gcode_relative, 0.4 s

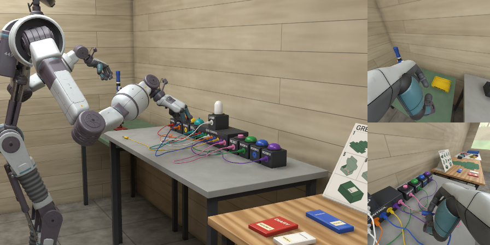R 663 -376 155, 45 15 -88, 30 -95 -1, 0, tips 25 43 133, 27 70 135, 9 56 79. L 594 554 301, 30 -36 -88, -76 -64 0, 10, tips 24 -37 133, 26 -80 135, 9 -54 93. Base. Camera -360 -2345 553, 45 87 -17, 89 -46 -1

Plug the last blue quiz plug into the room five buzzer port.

T1 G91 G1 X18.1 Y-88.3 Z-17.1 A0.6 B0.7 C-8.6 S0.4
T1 M100 (thumb) -0.2 2.1 -0.9
T1 M100 (index) 0.3 -2.4 -0.8
T2 G91 G1 X0.0 Y0.0 Z0.0 A0.0 B0.0 C0.0 S9.7
